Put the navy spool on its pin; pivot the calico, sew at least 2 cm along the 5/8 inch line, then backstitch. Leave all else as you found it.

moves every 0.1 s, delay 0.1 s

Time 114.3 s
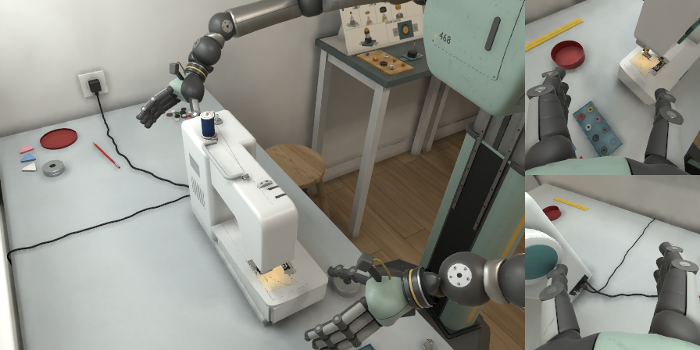C539 R438640481464551422409498541126t500424645i523574647m500574647r477573646e533591573 L529658362423560521526500597126t500575645i523426647m500426647r477426647e659601333

R535475508t500489494
R537503510t500487494
R528526506
R508538494t500485493
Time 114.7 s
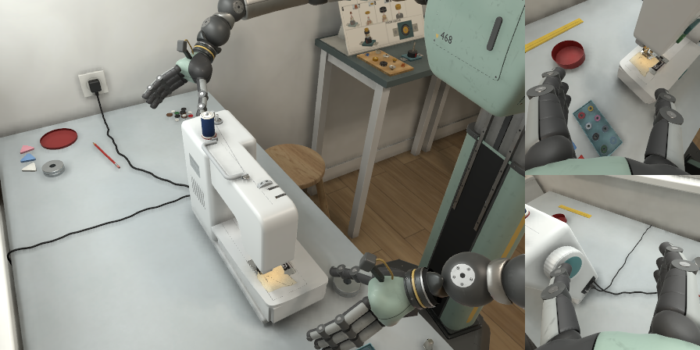C539 R449634487463550422409499542126t500426646i523574647m500574647r477573646e541588582 L530658362423560521526500596126t500575645i523426647m500426647r477426647e659601333

R488535481
R476512472t500488493
R475488470
R488464477t500493495e487493490
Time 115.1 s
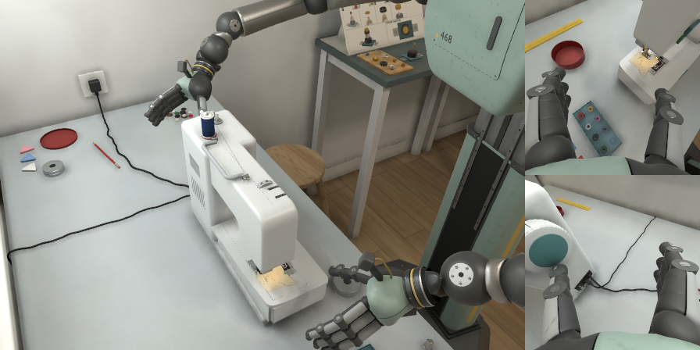C539 R442645484466551422408500540126t500420643i523574647m500574647r477573646e534594572 L529658362423560521526500596126t500575645i523426647m500426647r477426647e659601333

R505453489t500491495
R514471496t500489494
hold
Rt500487494
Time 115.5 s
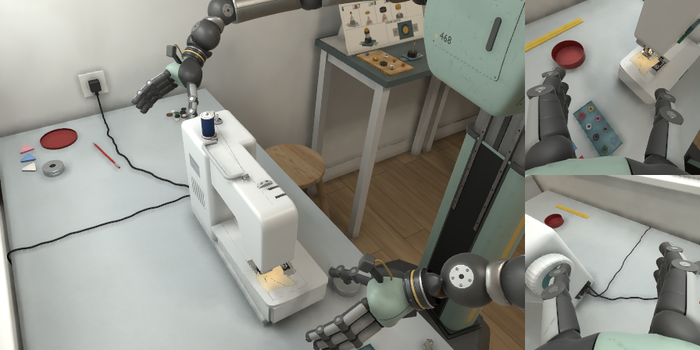C539 R442632483464551422409498541126t500426645i523574647m500574647r477573646e534589575 L530658362423560521526500596126t500575645i523426647m500426647r477426647e659601333

hold
R507497491
R521496499t500488493
R534499507
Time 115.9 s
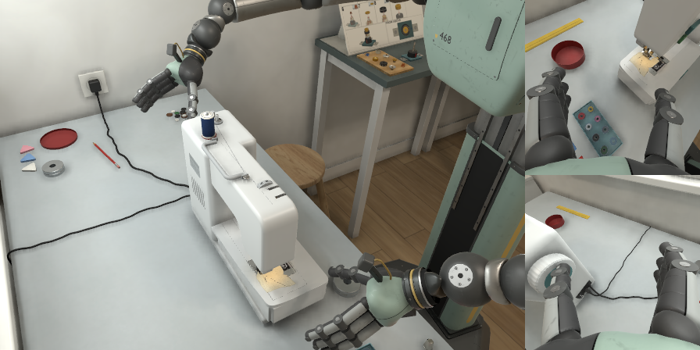C539 R442632483464551422409499541126t500426646i523574647m500574647r477573646e536588577 L529658362423560521526500596126t500575645i523426647m500426647r477426647e659601333

R532518508
R519536501t500483491
R496537487
R478524475
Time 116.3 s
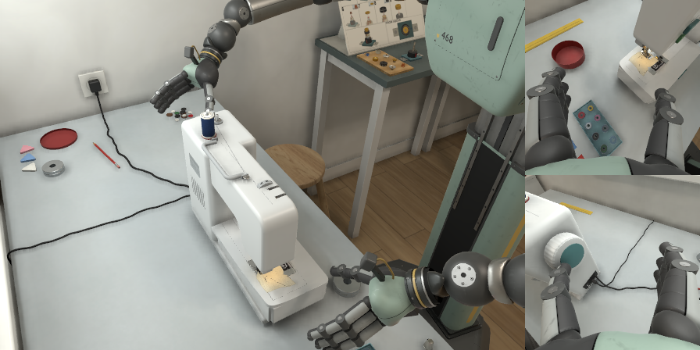C539 R450640488464550421409500542126t500425645i523574647m500574647r477573646e540591580 L530658362423560521526500596126t500575645i523426647m500426647r477426647e659601333

R473498471t500488494
R479473473
R498455484t500492496e495487501
R521458499
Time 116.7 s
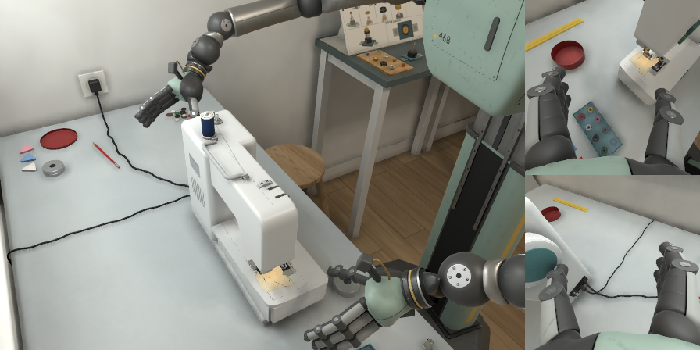C539 R438639481464550422409498541126t500423644i523574647m500574647r477573646e533591573 L529658362423560521526500597126t500575645i523426647m500426647r477426647e659601333

R536482508t500489494
R538506510
R524528503t500486493
R506539493t500485493
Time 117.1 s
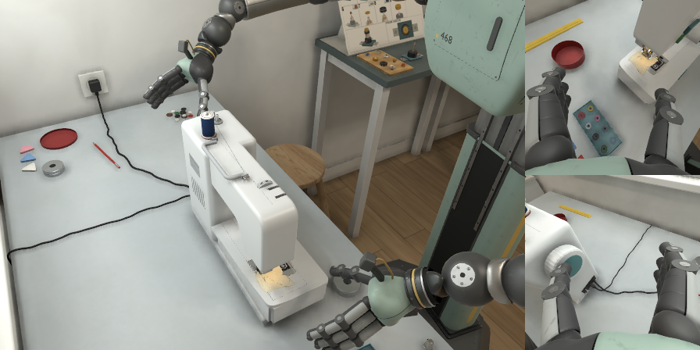C539 R450634487463550422409499542126t500427646i523574647m500574647r477573646e541588582 L530658362423560521526500596126t500575645i523426647m500426647r477426647e659601333

R486531480t500486493
R474513471
R476484472
R487461477t500493496
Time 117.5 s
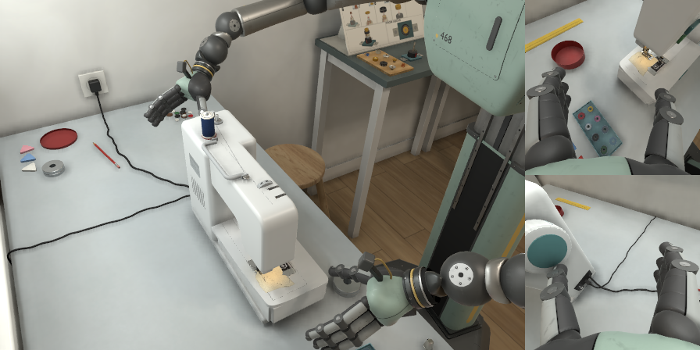C539 R442645484465551421408500540126t500421643i523574647m500574647r477573646e534594572 L529658362423560521526500596126t500575645i523426647m500426647r477426647e659601333

R509454492e502485510
R531469505t500489495
R537495510
R533519508
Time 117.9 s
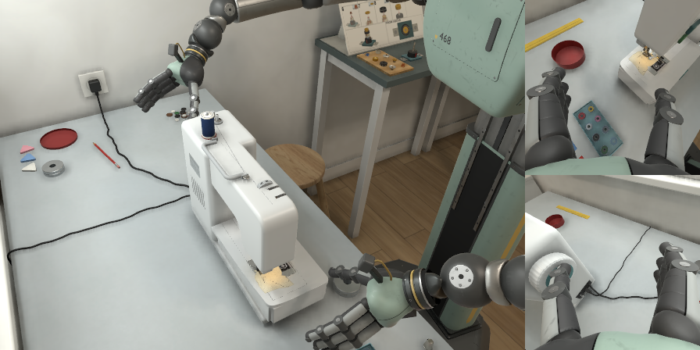C539 R445631485463551422409498542126t500427646i523574647m500574647r477573646e539587580 L530658362423560521526500596126t500575645i523426647m500426647r477426647e659601333

R515535498t500486492
R495538485t500486492
R479520475t500487493
R473498470t500489494
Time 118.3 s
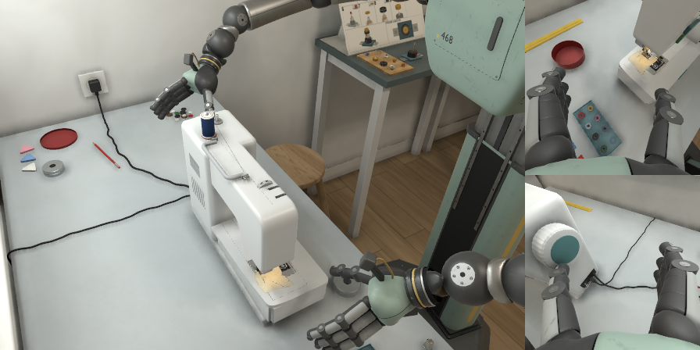C539 R447644486465550421409500541126t500422644i523574647m500574647r477573646e537593576 L529658362423560521526500596126t500575645i523426647m500426647r477426647e659601333

R481472474t500491495
R497453483t500494496e494488499
R521460500e511483519
R536481509
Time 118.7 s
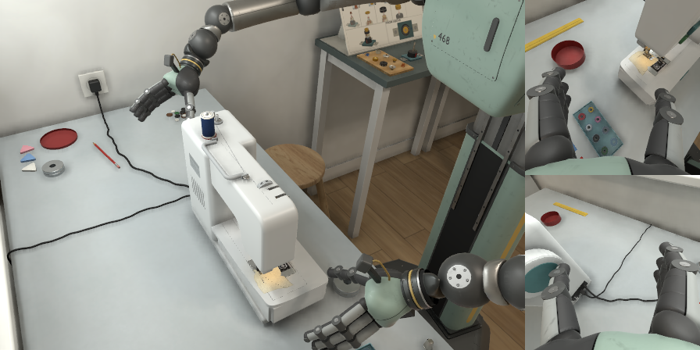C539 R440634482464551422409498541126t500425645i523574647m500574647r477573646e535589576 L529658362423560521526500596126t500575645i523426647m500426647r477426647e659601333

R533508509t500487494
R524527504
R515525498t500485493
hold
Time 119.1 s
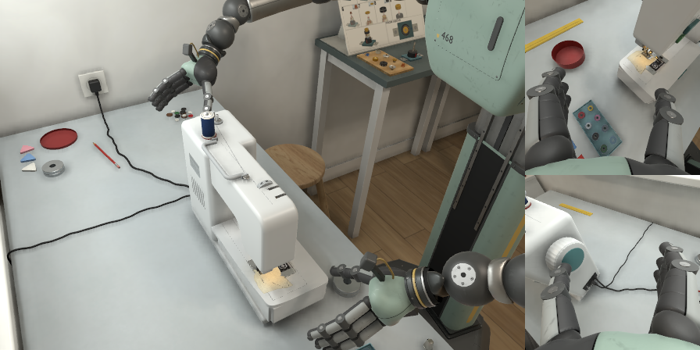C539 R451638488464550422409500542126t500426645i523574647m500574647r477573646e542588582 L530658362423560521526500597126t500575645i523426647m500426647r477426647e659601333

Rt500486493
Rt500486493
R506500493 L503499500
R504500496 L501498503500499502500
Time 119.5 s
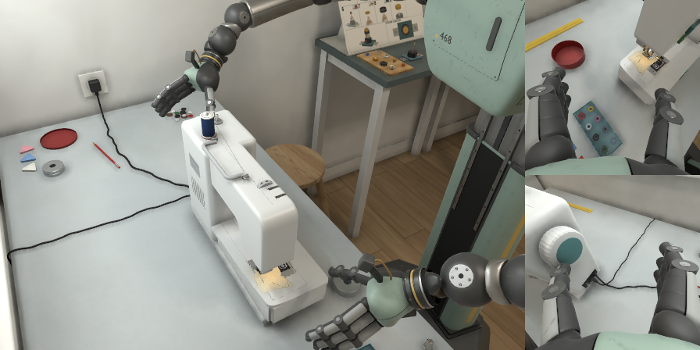C539 R450639488464550422409500542126t500426646i523574647m500574647r477573646e542588582 L529658362423560521526500596126t500575645i523426647m500426647r477426647e659601333

R502500501 L500496507500497504500
R498498511t500486492 L499493516501494508500
R495494521 L499490523502491510500
R496487528t500501500 L498488527502490512500
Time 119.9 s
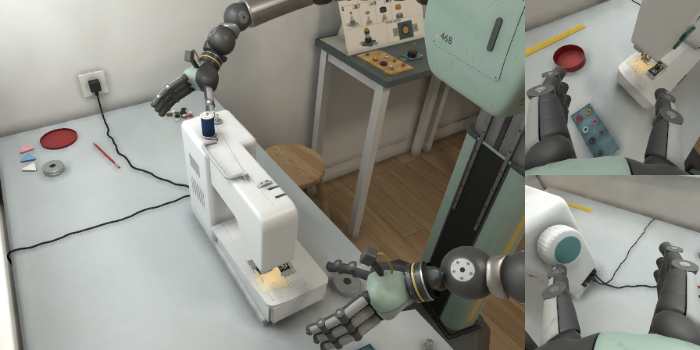C539 R449639491464550421409500542126t500415640i523574647m500574647r477573646e542587583 L529656366417554516520501598126t500575645i523426647m500426647r477426647e663607338

R499481531t500509505 L495487529502489512500
R502479530t500511505 L488489526501491510500
R503479527t500508504 L481491522501493508500
R503485518 L477493514501496505500
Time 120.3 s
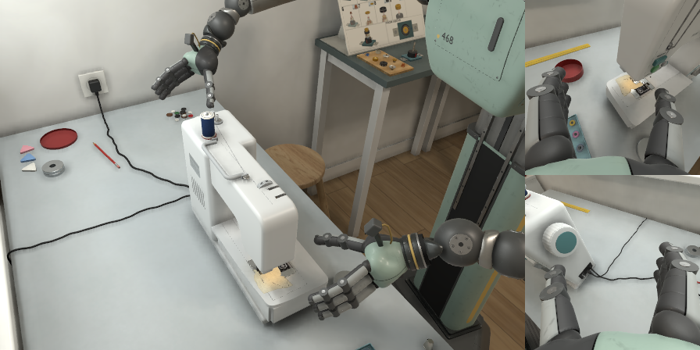C539 R449630505463550422409500542126t500422644i523574647m500574647r477573646e546580588 L523651379408539504505500600126t500575645i523426647m500426647r477426647e664623353

R502490511 L478496507
R501495505 L482498500
L488499496
L493500495
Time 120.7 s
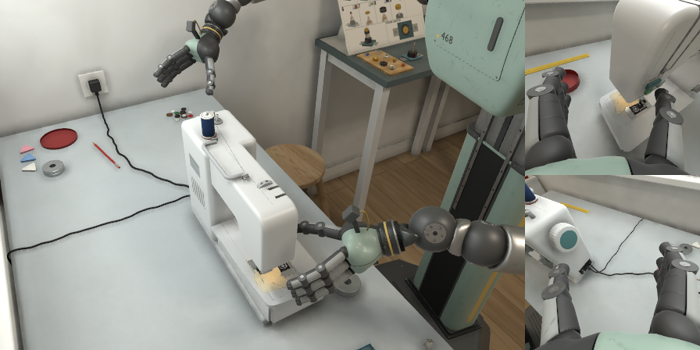C539 R449628508464550422409500542126t500424645i523574647m500574647r477573646e548578590 L515650380407537503503500600126t500576645i523426647m500426647r477426647e657629356

R502498499 L495499495
L496499496
Lt500498501
hold
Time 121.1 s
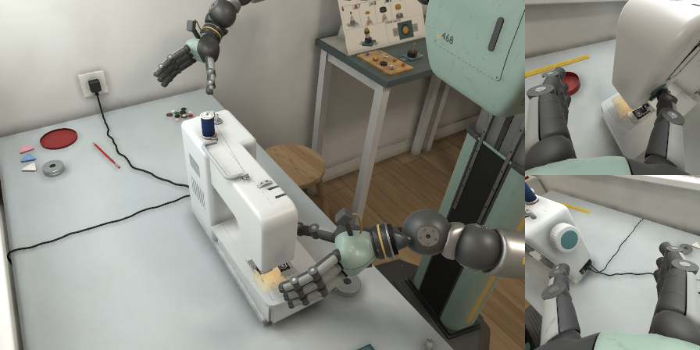C539 R449628508464550422409500542126t500424645i523574647m500574647r477573646e548578590 L514650379407538504505500600126t500578644i523426647m500426647r477426647e655629355

Lt500496502
Lt500495502
hold
Lt500495502
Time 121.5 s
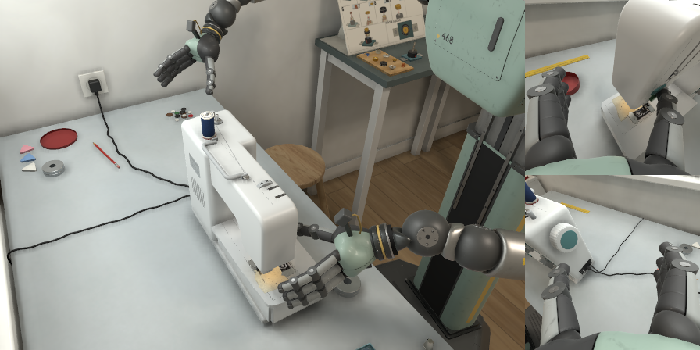C539 R449628508464550422409500542126t500424645i523574647m500574647r477573646e548578590 L514650379407538505505500600126t500578644i523426647m500426647r477426647e655629355

Lt500494502
hold
Lt500494503
Lt500494503
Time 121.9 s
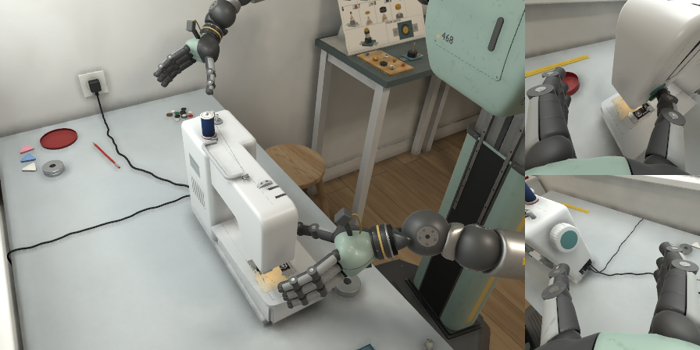C539 R449628508464550422409500542126t500424645i523574647m500574647r477573646e548578590 L514650379407538505505500600126t500577644i523426647m500426647r477426647e655629355

hold
Lt500493503
hold
Lt500493503
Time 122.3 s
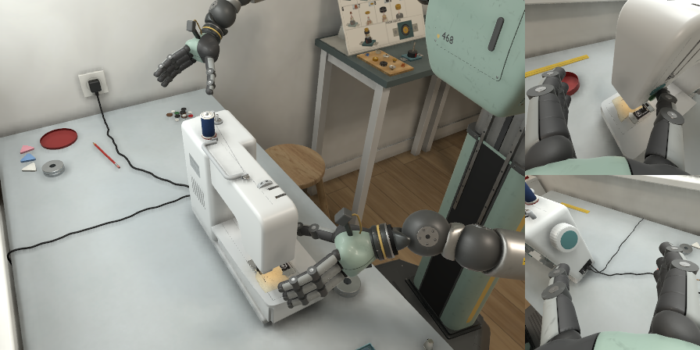C539 R449628508464550422409500542126t500424645i523574647m500574647r477573646e547578590 L514650379407538505505500600126t500577644i523426647m500426647r477426647e655629355

hold
Lt500493503
Lt500492503
hold
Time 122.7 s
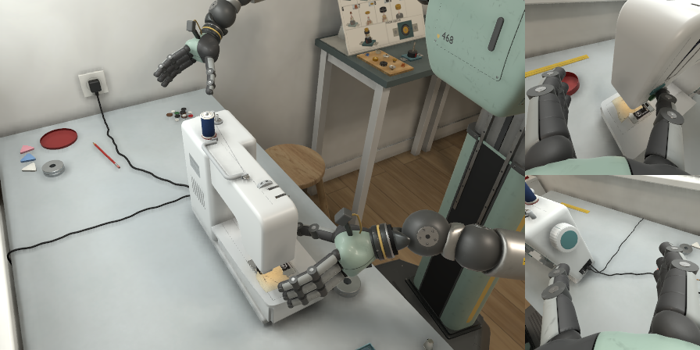C539 R449628508464550422409500542126t500424645i523574647m500574647r477573646e547578590 L514650380408538505505500600126t500577645i523426647m500426647r477426647e655629355

hold
hold
hold
hold
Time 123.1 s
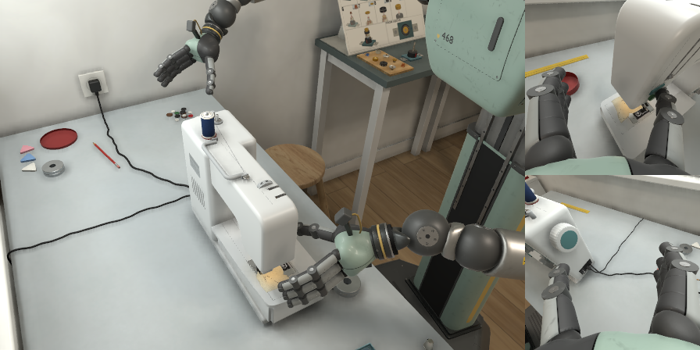C539 R449628508464550422409500542126t500424645i523574647m500574647r477573646e547578590 L514650380408538505506500600126t500576645i523426647m500426647r477426647e655629355

hold
hold
Lt500492503
hold
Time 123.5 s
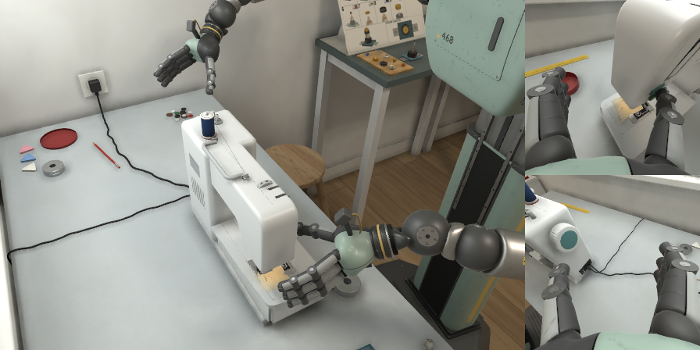C539 R449628508464550422409500542126t500424645i523574647m500574647r477573646e547578590 L514650380408538505506500600126t500576645i523426647m500426647r477426647e655629355

L500499497e498500500
L504499499
L508499502
L511499504t500493503
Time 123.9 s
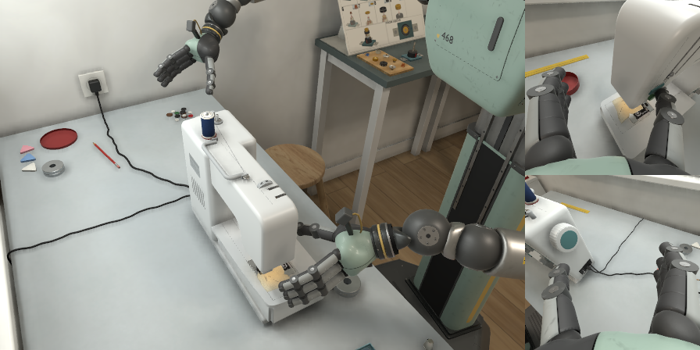C539 R449628508464550422409500542126t500424645i523574647m500574647r477573646e547578590 L515650380407538505505500600126t500575645i523426647m500426647r477426647e657628355

L512499504
L509500503t500499501
Lt500504498
Lt500506498
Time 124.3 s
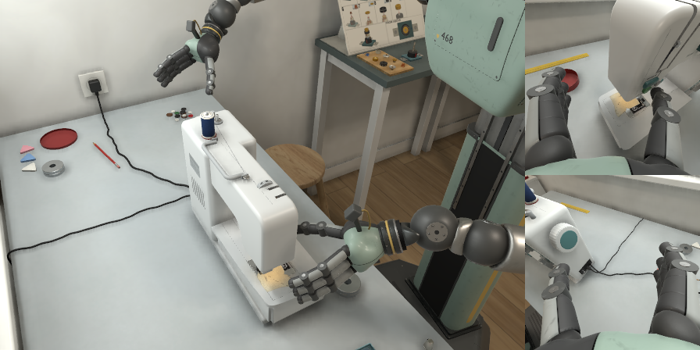C539 R449628508464550422409500542126t500424645i523574647m500574647r477573646e548578590 L518650382407538503504500600126t500571647i523426647m500426647r477426647e660628356

Lt500505498
L501499500
hold
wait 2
L501500499
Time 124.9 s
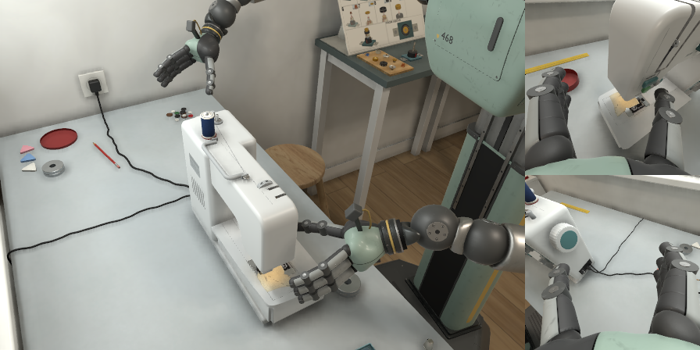C539 R449628508464550422409500542126t500424645i523574647m500574647r477573646e548578590 L518650382407538503504500600126t500575645i523426647m500426647r477426647e660628356

L502500498
hold
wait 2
L506500498
L512501495
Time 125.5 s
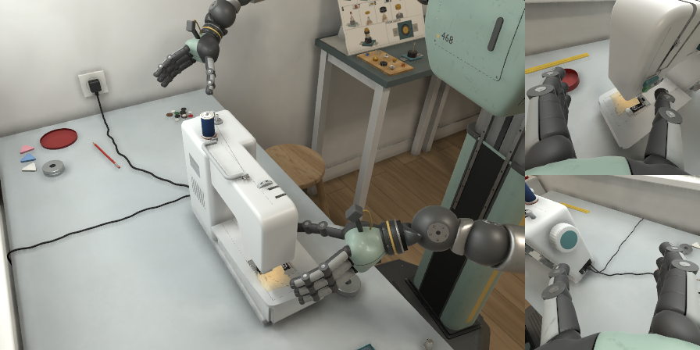C539 R449628508464550422409500542126t500424645i523574647m500574647r477573646e548578590 L518650381407537503504500600126t500575645i523426647m500426647r477426647e661627356

L519504489500502498500
L523507482499504496500
L520511474499507492500
L513514470498510489500
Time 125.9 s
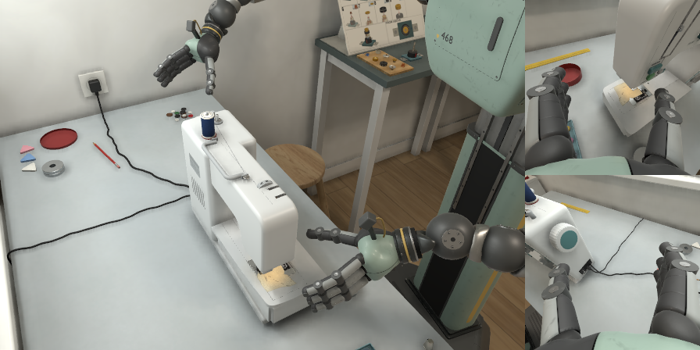C539 R449628508464550422409500542126t500424645i523574647m500574647r477573646e548578590 L526652376409542507508501600126t500575645i523426647m500426647r477426647e666616347

L507514469498511487500
L505512470498510487500
L504508477499508490500
L503505486499505494500
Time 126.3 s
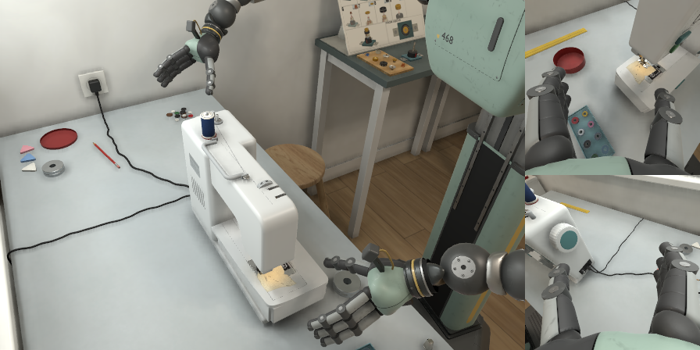C539 R449628508464550422409500542126t500424645i523574647m500574647r477573646e548578590 L529658363420557518523501597126t500575645i523426647m500426647r477426647e661604335

L503502494
L502500499500501499500
hold
hold
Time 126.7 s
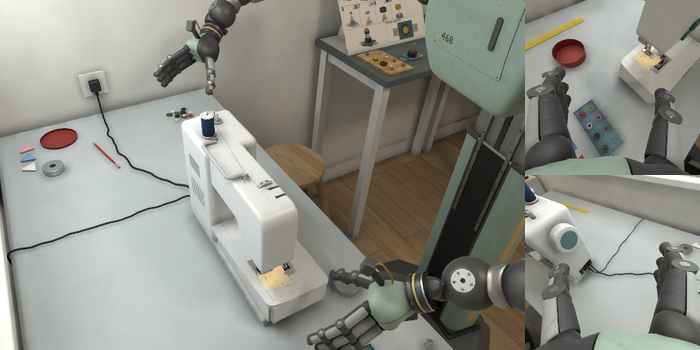C539 R449628508464550422409500542126t500424645i523574647m500574647r477573646e548578590 L530659361423560521526500596126t500575645i523426647m500426647r477426647e659602334

hold
hold
hold
hold
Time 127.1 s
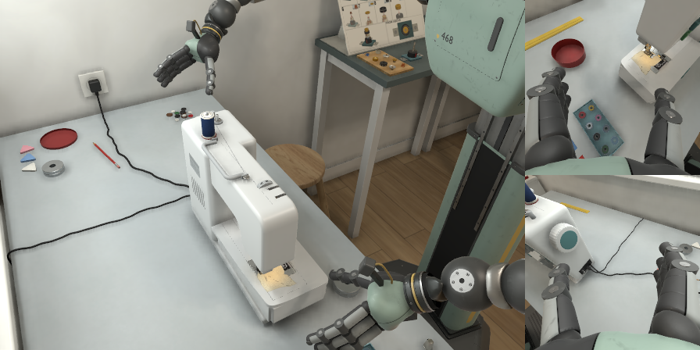C539 R449628508464550422409500542126t500424645i523574647m500574647r477573646e548578590 L530659361423560521526500596126t500575645i523426647m500426647r477426647e659602334

hold
hold
hold
hold
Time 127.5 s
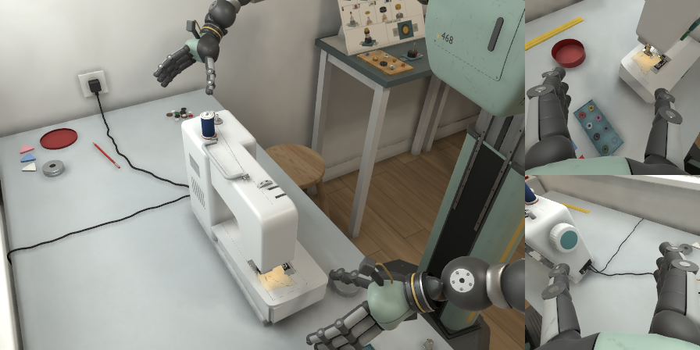C539 R449628508464550422409500542126t500424645i523574647m500574647r477573646e548578590 L530659361423560521526500596126t500575645i523426647m500426647r477426647e659602334

done
